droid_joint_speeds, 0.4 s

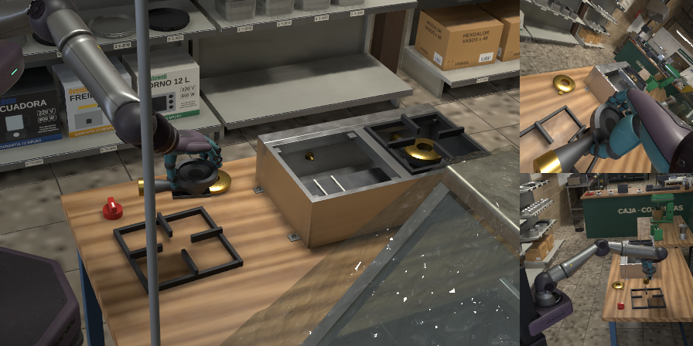R joints 13 73 -40 38 -95 -89 73, 711 -146 205, 8 16 -98, 43 89 18, 79, tips 15 2 124, 21 94 125, 4 99 125, -12 98 122, -27 92 108. Torso joints 734. Base. Camera 1209 -1414 1126, -22 80 -56, 96 29 4

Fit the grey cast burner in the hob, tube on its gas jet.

[0.00, 0.00, 0.00, 0.00, 0.00, 0.00, 0.00, 0.33, 0.000, 0.000, 0.000, 0.000, 0.000, 0.000, 0.000, 0.000, 0.000, 0.003, 0.001, 0.000, 0.000, 0.000, 0.000, 0.000, 0.105, 0.257, -0.235]
